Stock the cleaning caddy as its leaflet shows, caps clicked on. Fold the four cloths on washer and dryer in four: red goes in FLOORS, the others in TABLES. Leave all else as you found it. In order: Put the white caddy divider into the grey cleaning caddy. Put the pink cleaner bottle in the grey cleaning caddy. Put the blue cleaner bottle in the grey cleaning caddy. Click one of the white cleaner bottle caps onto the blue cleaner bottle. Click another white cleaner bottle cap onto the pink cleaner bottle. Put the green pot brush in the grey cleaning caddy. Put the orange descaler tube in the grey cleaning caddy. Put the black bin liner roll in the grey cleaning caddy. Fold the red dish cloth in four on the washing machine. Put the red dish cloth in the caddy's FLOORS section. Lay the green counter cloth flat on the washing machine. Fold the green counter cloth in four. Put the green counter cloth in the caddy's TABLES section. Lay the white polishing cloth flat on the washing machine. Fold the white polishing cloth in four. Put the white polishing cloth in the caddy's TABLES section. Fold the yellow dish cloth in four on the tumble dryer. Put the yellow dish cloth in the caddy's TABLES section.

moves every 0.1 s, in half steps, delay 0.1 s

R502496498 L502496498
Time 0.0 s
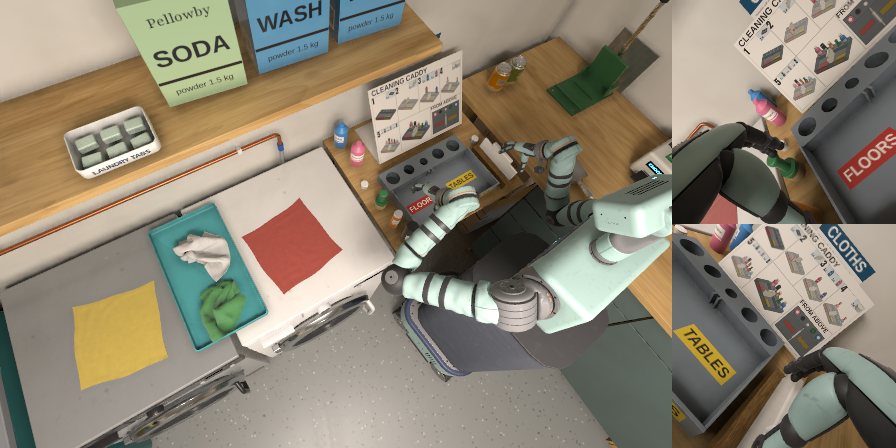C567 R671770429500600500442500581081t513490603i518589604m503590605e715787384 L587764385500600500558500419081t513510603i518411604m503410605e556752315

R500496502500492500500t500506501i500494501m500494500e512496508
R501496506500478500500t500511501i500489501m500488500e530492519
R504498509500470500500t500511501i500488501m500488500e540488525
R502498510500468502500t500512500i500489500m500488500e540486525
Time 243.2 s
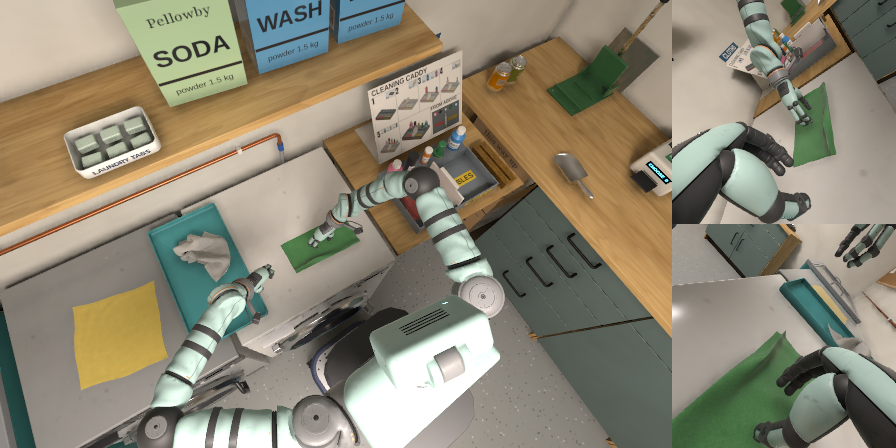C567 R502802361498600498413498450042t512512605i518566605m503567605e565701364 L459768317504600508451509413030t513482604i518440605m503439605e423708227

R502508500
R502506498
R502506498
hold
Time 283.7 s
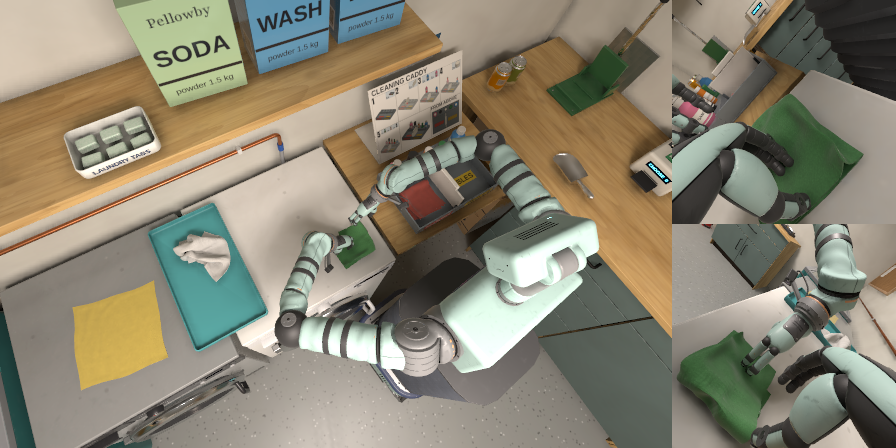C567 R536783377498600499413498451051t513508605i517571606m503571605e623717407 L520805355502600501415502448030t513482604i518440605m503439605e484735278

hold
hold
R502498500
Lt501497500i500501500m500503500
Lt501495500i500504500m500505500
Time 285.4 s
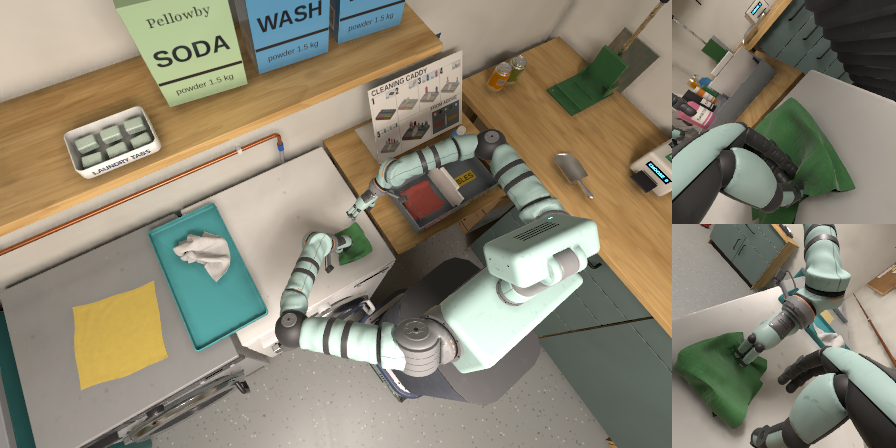C567 R535780380497600499413497451051t513508605i517571606m503571605e623716407 L520805355502600501415502448005t512472605i518453605m503456605e484735278

Lt500494500i500504501m500506500
Lt500495500i500505500m500501500
Lt501497499i500506499
Lt501493498i500504499m501503499
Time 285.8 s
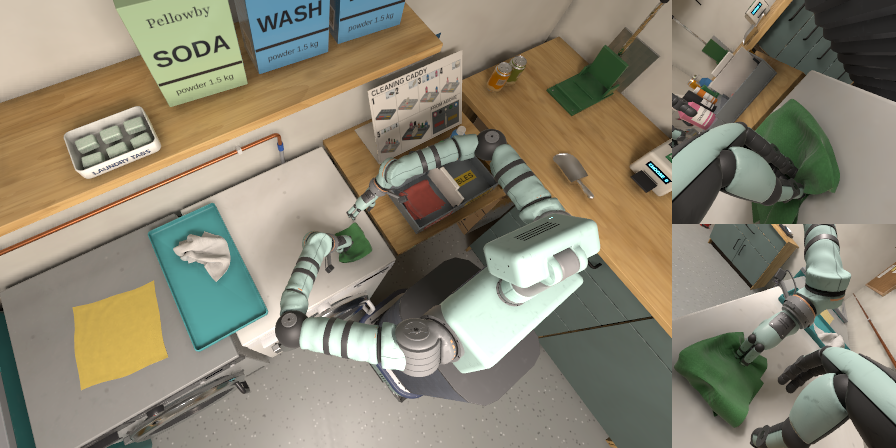C567 R535780380497600499413497451051t513508605i517571606m503571605e623716407 L520805355502600501415502448001t512471606i518456606m503458606e484735278

Lt501489497i499504498m501505498
Lt501484496i499506498m501506498
Lt501483495i499507497m500506497
hold
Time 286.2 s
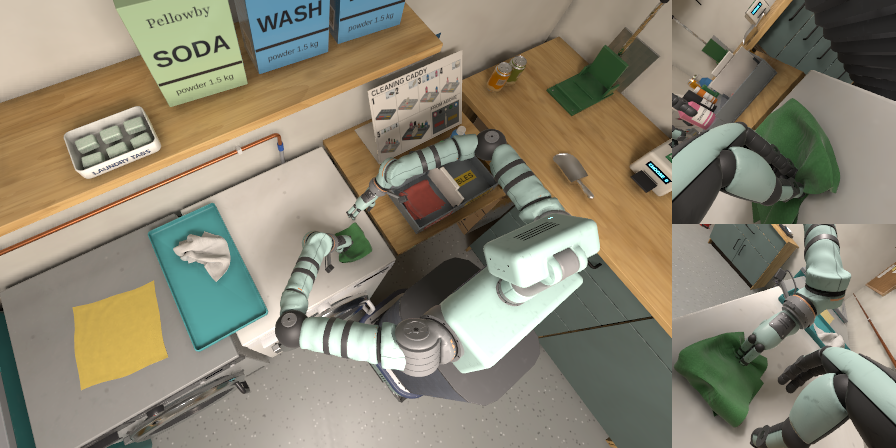C567 R535780380497600499413497451051t513508605i517571606m503571605e623716407 L520805355502600501415502448000t512470606i518457606m504458606e484735278

hold
hold
hold
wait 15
R510492508 L502496500
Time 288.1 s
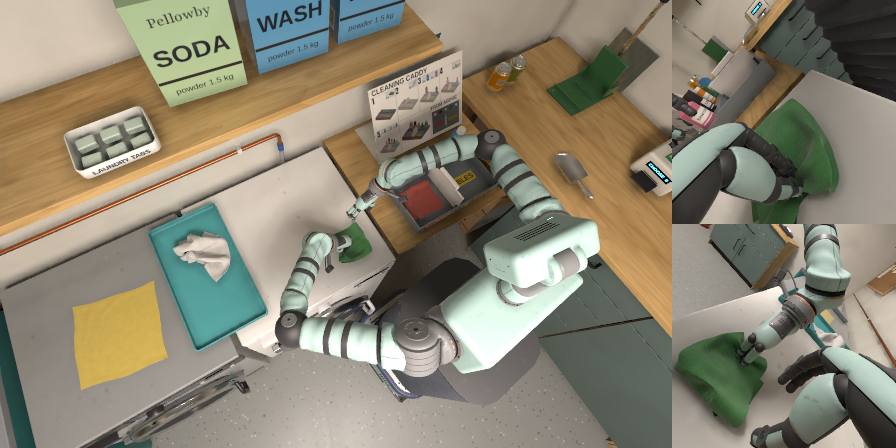C567 R535780380497600499413497451051t513508605i517571606m503571605e623716407 L520805355502600501415502448000t512470606i518457606m503459606e484735278

R518484519 L502488500
R520482520 L502480500
R522482520 L504476499
R522482520 L504478499
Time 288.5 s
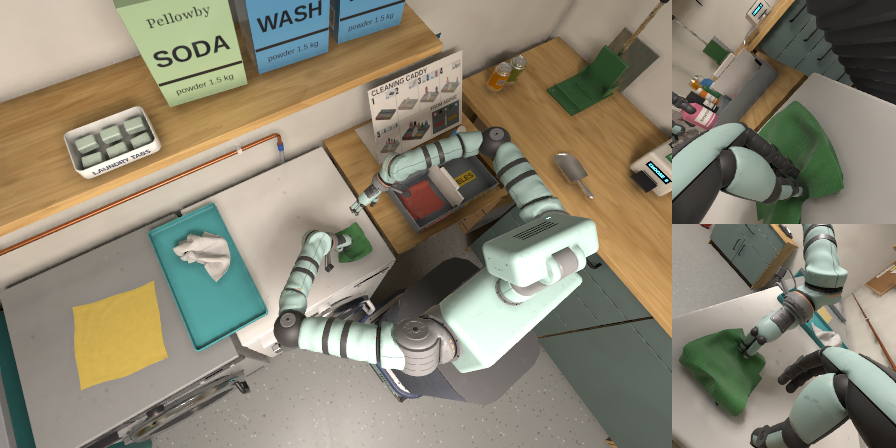C567 R538778384497600499413497451051t513508605i517571606m503571605e627715408 L520802355502600501415502448000t512469606i518457606m503459606e484734278

R522482520e517490505 L504474499e495480505
R520482520 L506458501
R520482520 L511440504
R521482522 L513434506
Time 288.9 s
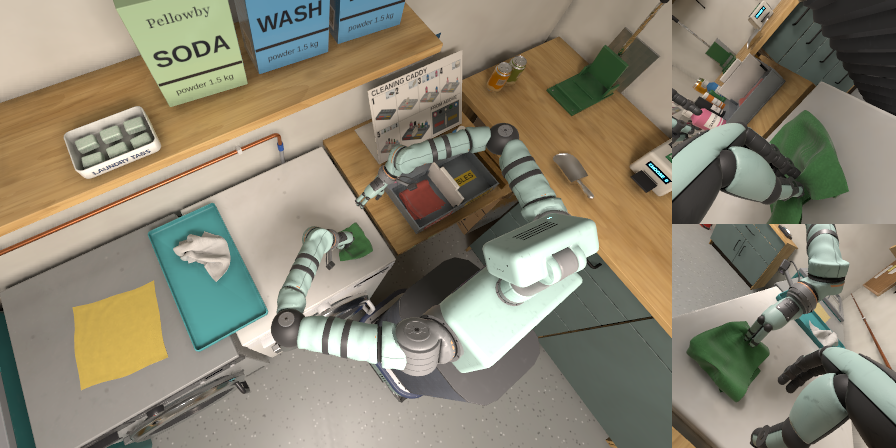C567 R542774389497600499413497451051t513508605i517571606m503571605e632713410 L521795355502600501415502448000t512469606i518457606m503459606e482729278

R522482520 L514432508
R522482520 L513432506
R520484519 L513432506
R512490510 L513432506
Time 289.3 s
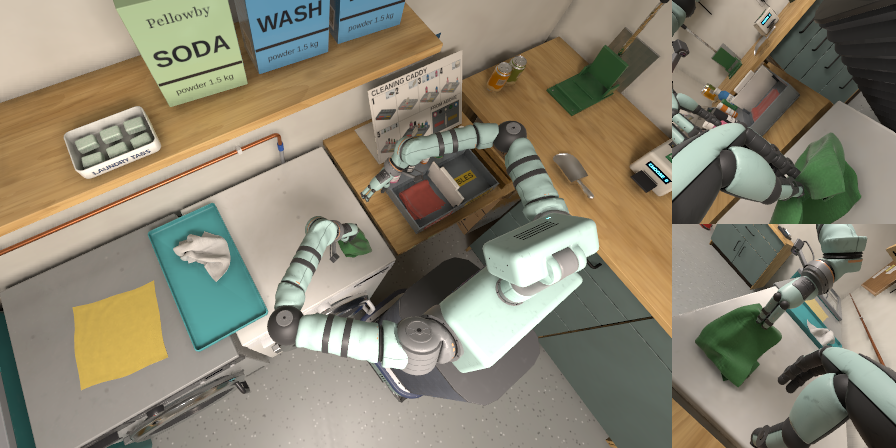C567 R546771394497600499413497451051t513508605i517571606m503571605e637712411 L523780357502600501415502448000t512469606i518457606m503459606e481721279

L513434506
L516438507
L520440510
L523442514
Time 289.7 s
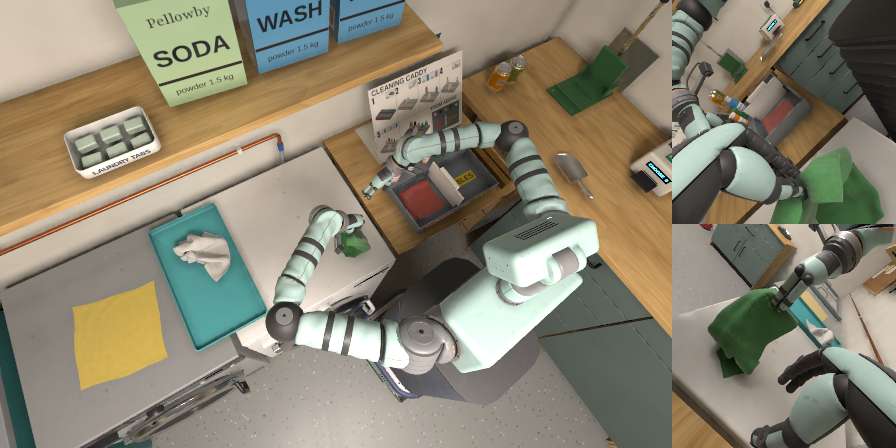C567 R547770394497600499413497451051t513508605i517571606m503571605e639712411 L526766359502600501415502448000t512469606i518457606m503459606e481714280

L525444513e507466523
L525442511e506468521
L523442512e505472517
L523444512500500498500
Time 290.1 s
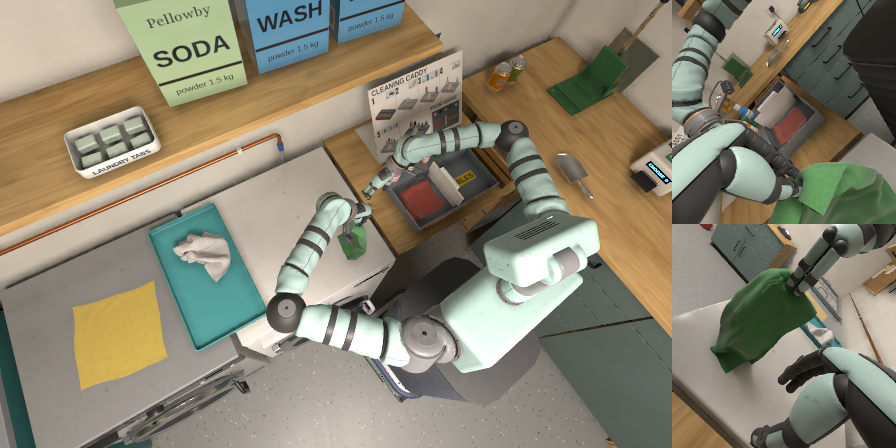C567 R547770394498600499413497451051t513508605i517571606m503571605e638711411 L531754362502600501415502448000t512469606i518457606m503459606e482707284

L520446510
L513468506
L506488501
hold
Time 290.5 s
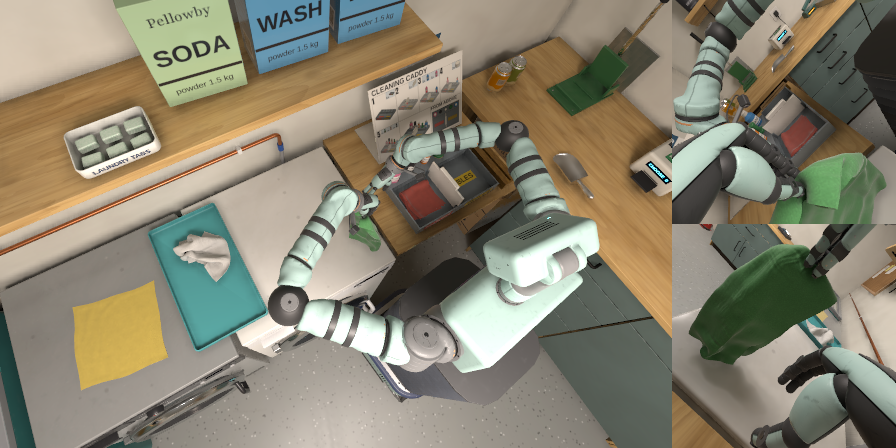C567 R547770394497600499413497451051t513508605i517571606m503571605e638711411 L535746364502600501415502448000t512469606i518457606m503459606e483702287

hold
hold
hold
hold
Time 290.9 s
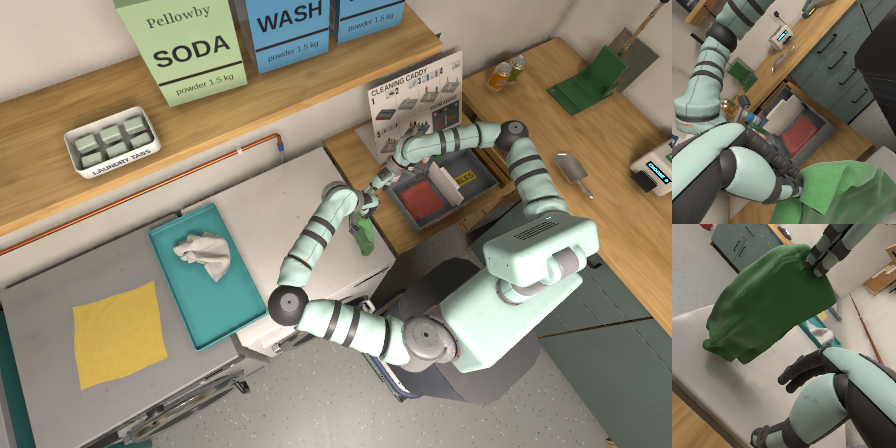C567 R547770394497600499413497451051t513508605i517571606m503571605e638711411 L535746364502600501415502448000t512469606i518457606m503459606e483702287

hold
L500496498
hold
L502498498
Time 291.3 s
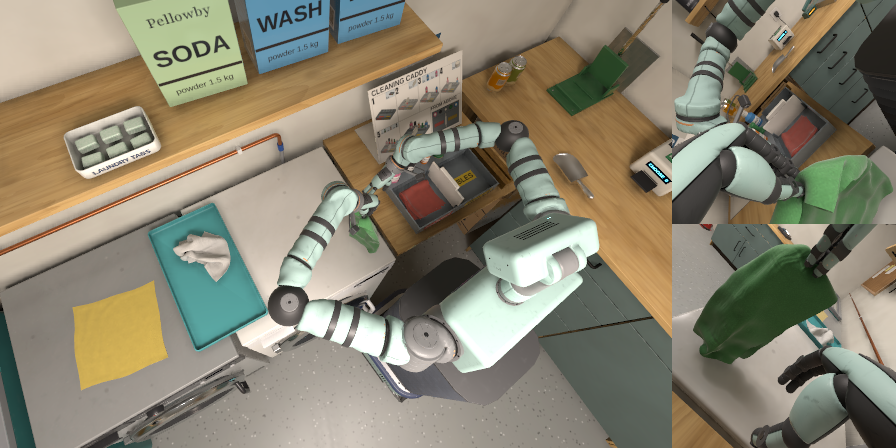C567 R547770394497600499413497451051t513508605i517571606m503571605e638711411 L534745364502600501415503448000t512469606i518457606m503459606e483702287

hold
hold
hold
hold
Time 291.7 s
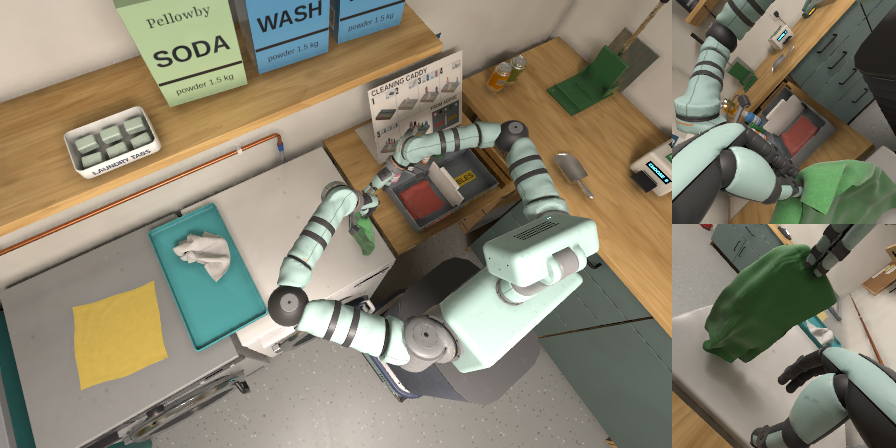C567 R547770394497600499413497451051t513508605i517571606m503571605e638711411 L534746364502600501415502448000t512469606i518457606m503459606e483702287

hold
hold
hold
hold
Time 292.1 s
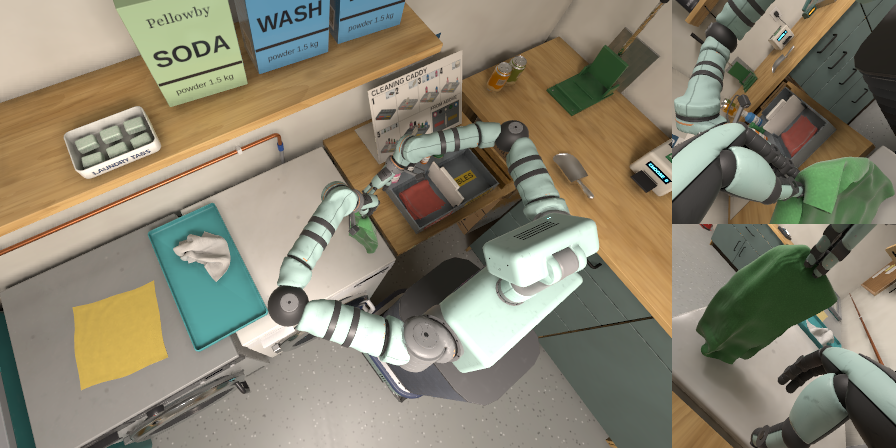C567 R547770394497600499413497451051t513508605i517571606m503571605e638711411 L534746364502600501415502448000t512469606i518457606m503459606e483702287

hold
hold
hold
hold
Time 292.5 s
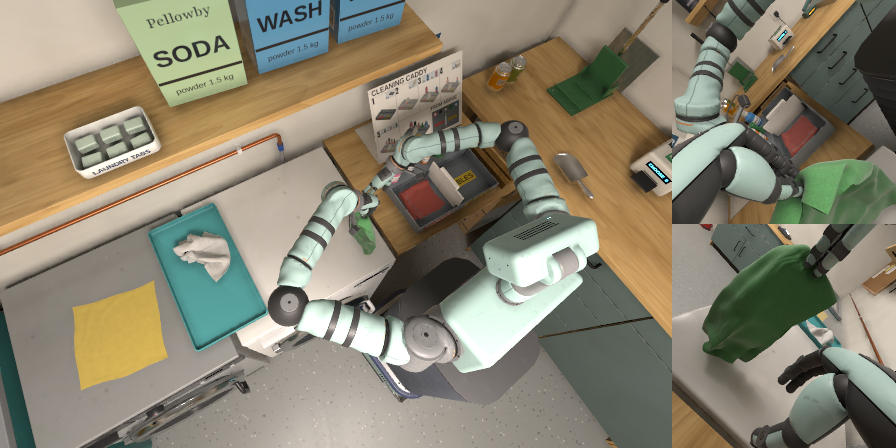C567 R547770394497600499413497451051t513508605i517571606m503571605e638711411 L534746364502600501415502448000t512469606i518457606m503459606e483702287

hold
hold
hold
hold
